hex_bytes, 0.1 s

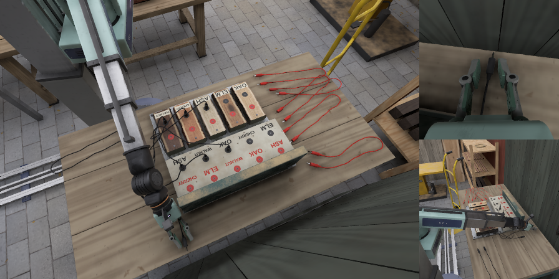R -91 768 -12, 44 58 -69, -84 0 -54, 30. Base. Camera 1606, -1 91 41, 100 1 0

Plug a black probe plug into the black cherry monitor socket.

8008008007F5801809B08800800800
